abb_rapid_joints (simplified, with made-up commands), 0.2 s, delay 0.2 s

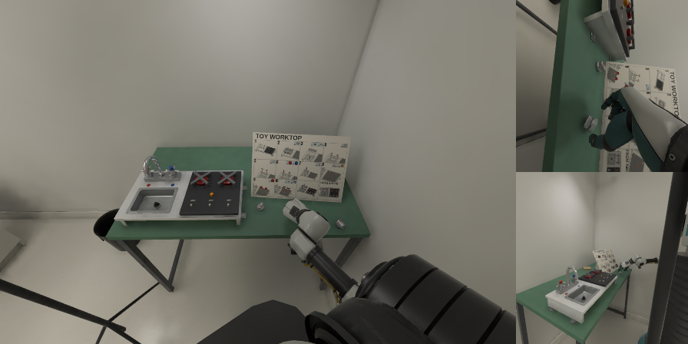R joints -17 24 104 -7 -42 -12, 388 -418 851, 20 -56 -80, 94 33 0, 36, tips 15 12 124, 15 82 125, 6 43 74, -10 40 66, -21 39 60. Torso joints 445. Base. Head -30 44. Camera 61 -46 1552, 62 -36 -70, -50 -87 0
MoveAbsJ [-17.5,23.7,103.9,-6.7,-41.6,-11.9], v10, fine, tool0;
g_MoveTo 36.2;
Set_thumb [15.2,11.7,124.4];
Set_index [14.8,82.3,125.0];
Set_middle [6.3,43.4,74.2];
Set_ring [-9.7,40.0,66.0];
Set_little [-21.4,38.6,59.6];
Set_torso [444.8];
Set_base [0.0,0.0,0.0];
Set_head [-30.1,44.0];

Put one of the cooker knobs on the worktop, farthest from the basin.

MoveAbsJ [-12.2,19.7,96.3,-16.4,-43.8,-2.7], v200, fine, tool0;
g_MoveTo 27.5;
Set_thumb [15.2,18.2,124.4];
Set_index [14.8,75.3,125.1];
Set_middle [6.3,43.4,74.3];
Set_ring [-9.8,39.9,65.9];
Set_little [-21.2,38.6,59.7];
Set_head [-29.9,44.0];
